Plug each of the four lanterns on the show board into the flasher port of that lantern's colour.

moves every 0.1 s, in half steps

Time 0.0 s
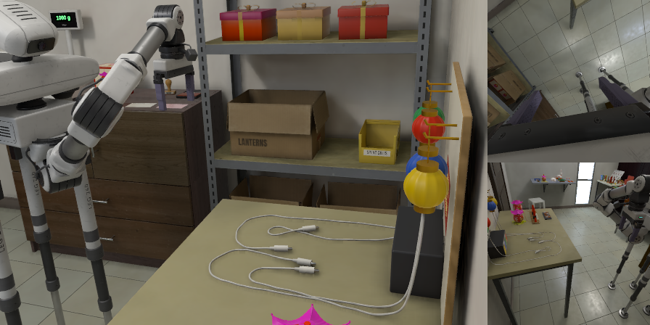C520 R451581598500600500444500417110e416566528

hold
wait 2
R500502500e498492496
Re497488493
Re501488491
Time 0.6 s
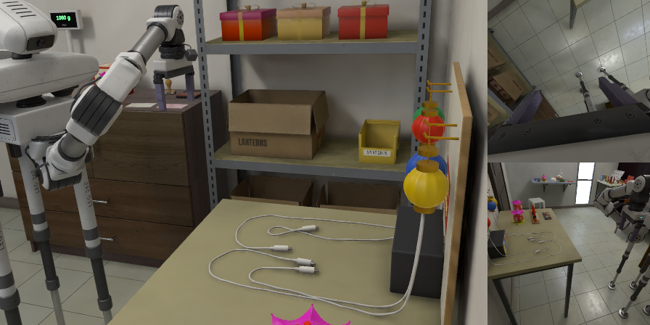C520 R451581598500600500444500417110e416565527

Re502490492
Re502486489
Re502484489
Re503482488
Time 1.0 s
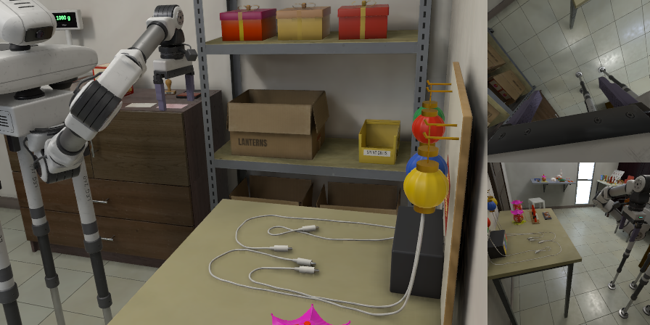C520 R451581598500600500444500417110e417562525

Re503480488
Re501478487
Re501478487
Re503478488
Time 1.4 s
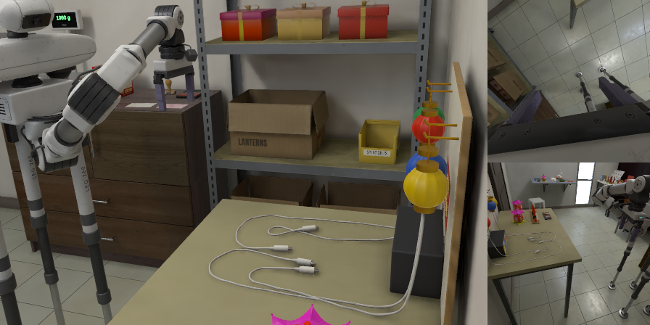C520 R452581598500600500444500417110e417558523

Re503478488
Re503478488
R498500499e503478488
Re502476489
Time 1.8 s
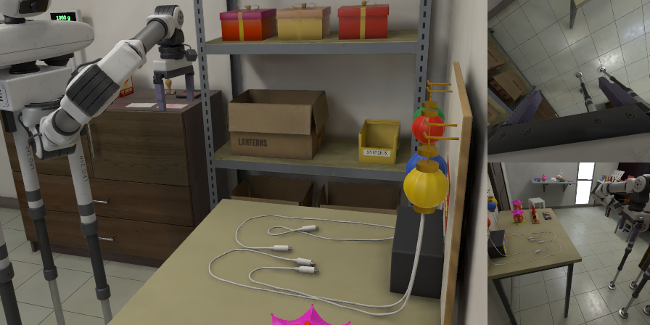C520 R451581598500600500444500417110e418553520

Re502476489
Re502476489
Re503476490
Re503476490
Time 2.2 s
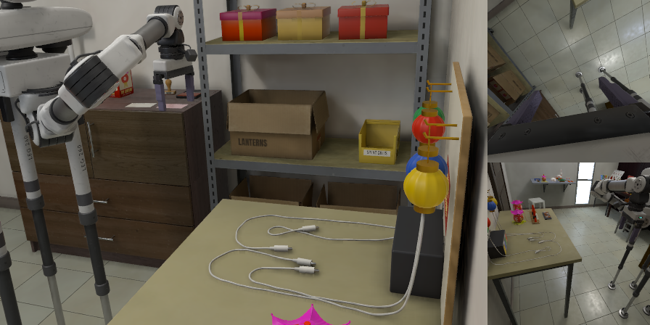C520 R451581598500600500444500417110e418548518

Re502474492
Re502476492
Re502478492
Re502478492
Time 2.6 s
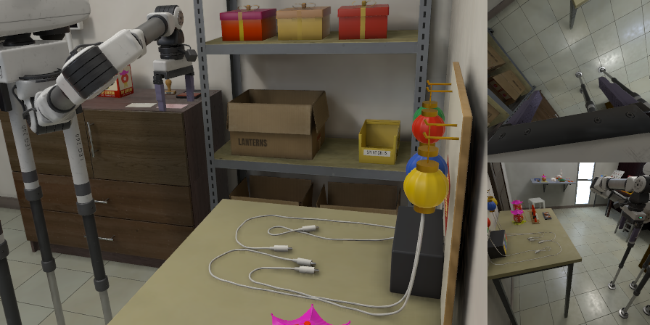C520 R451581598500600500444500417110e419542517

R500498500e501480494
Re500484496
Re502488497
R500498500
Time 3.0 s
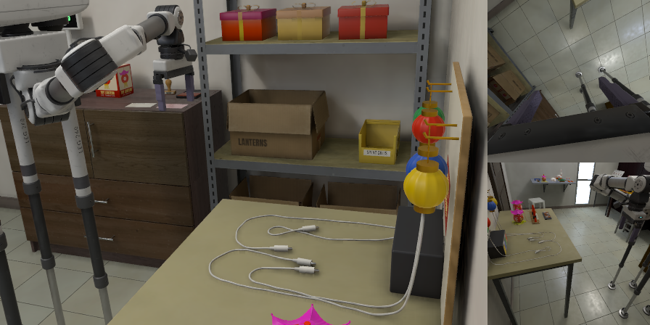C520 R452581598500600500444500417110e419539516

Re501494498
hold
hold
hold
hold
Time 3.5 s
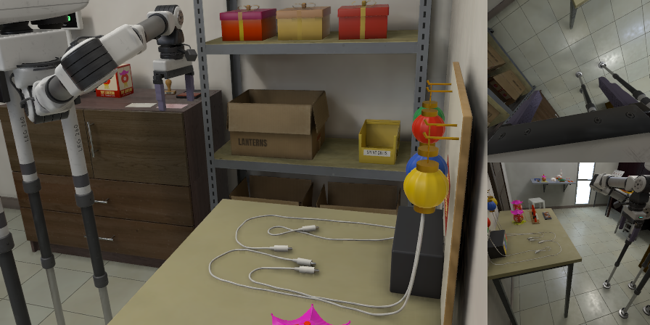C520 R451581598500600500444500417110e419538516

B502500500
B510500500
B523500500
B538500500
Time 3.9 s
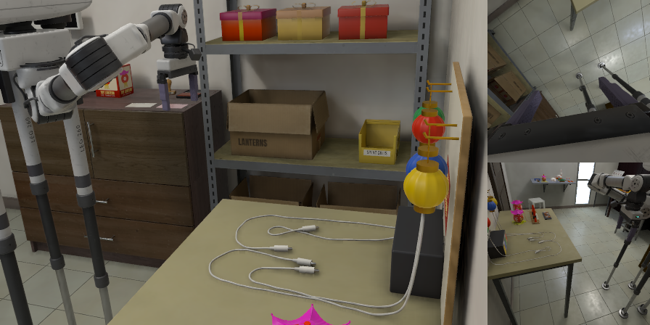C520 R456581595501600500444500417110e423538513

B550500500
B558500500
B562500500
B562500499
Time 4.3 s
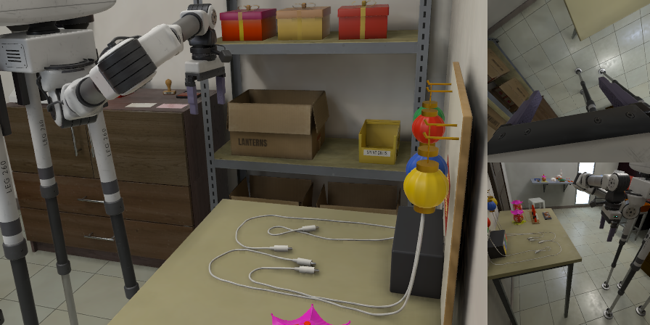C520 R477581582501600500444500417110e442538500

B557500499
B548500500
B537500500
B523500500
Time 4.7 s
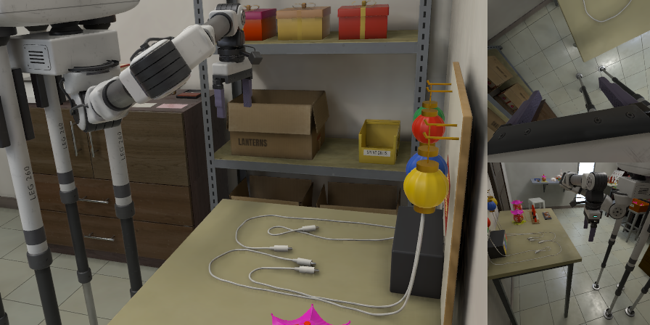C520 R493581571500600500444500417110e460538489

B509500500
hold
hold
hold
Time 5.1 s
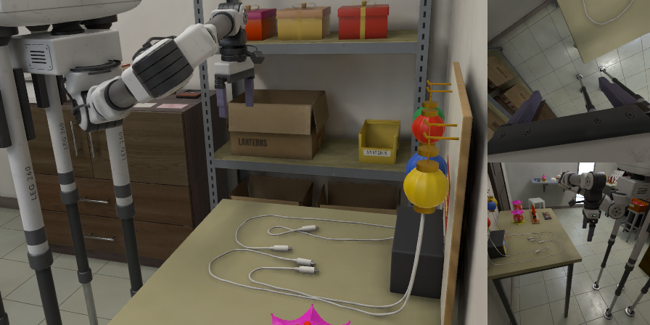C520 R493581570501600500444500417110e461538487

hold
hold
hold
R504512477498498496460
R509524450497496493460
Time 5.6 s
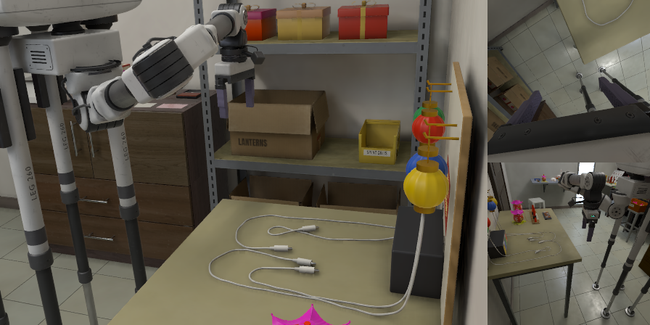C520 R494582569501600499445500417110e460539486

R512534426494494490460
R514540413494492487500
R517544408494490487460
R517544408494490487460
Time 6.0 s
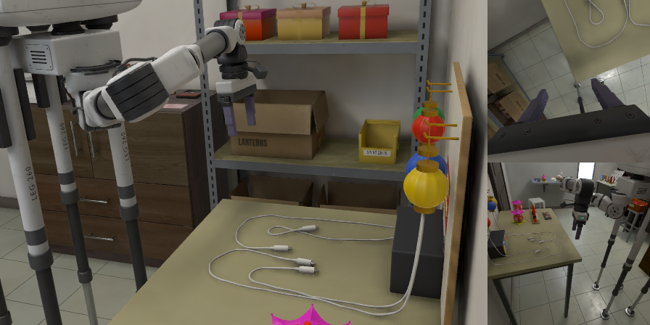C520 R497590551510599496449501414076e448548476

R517542408492492486460
R516542407493492484469
R516544407492492486500
R517544405492492486500
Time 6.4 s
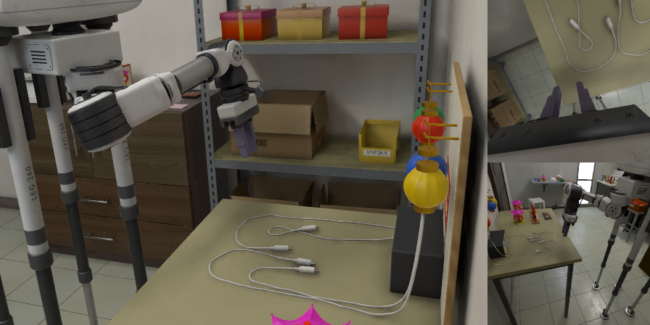C520 R500599532520598492455502411030e432558468

R517542408492490486500
R517542408493490484500
R517542408493492484500
R517542408492492486500
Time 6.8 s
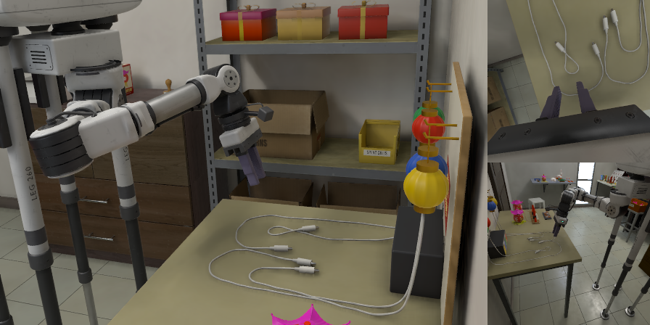C520 R504608512531594489461502408030e415568464

R517540408492492486500
R515538411494492487500
R512532426496494491500
R509524445
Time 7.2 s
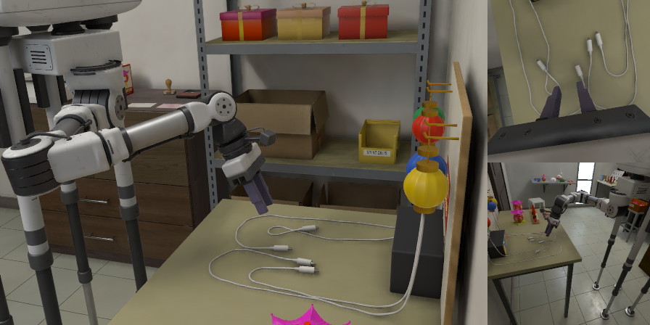C520 R507617494539591487467500406030e402575464

R506514471498500499500
hold
hold
hold
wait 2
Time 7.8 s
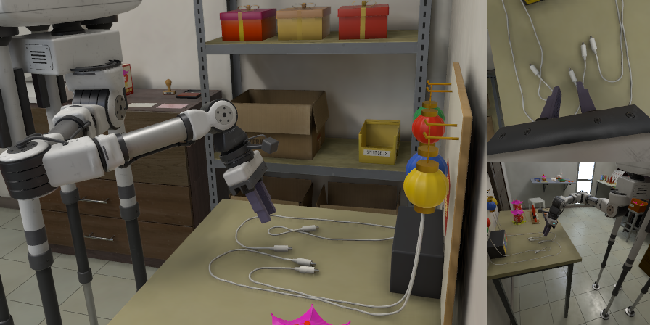C520 R507618490540591486467500406030e401576465

R504518493501492498500
R507536484501484498500
R513552478500480500500
R517554480500478500500
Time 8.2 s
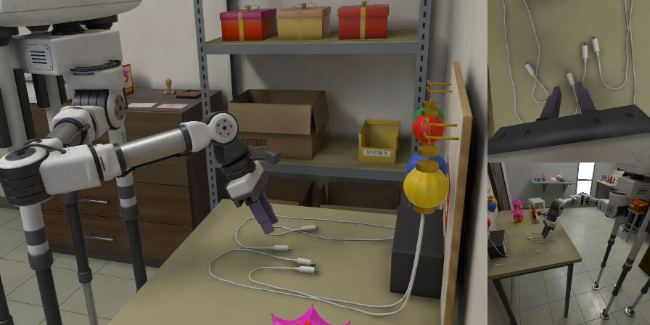C520 R509623488541591489474500403030e399580465

R517548487
R513534494
R507518500
R503506499498500499500e502508501
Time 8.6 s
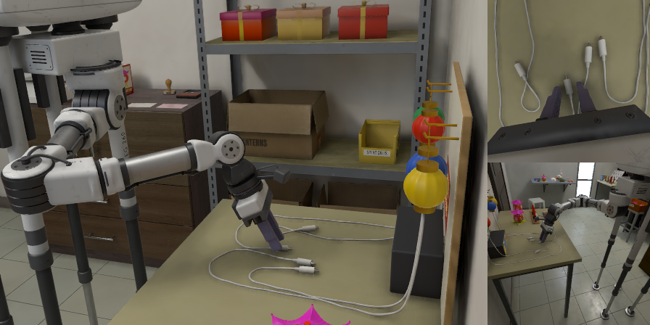C520 R512633485542591493482500402030e400583465

Re499510502
hold
hold
hold
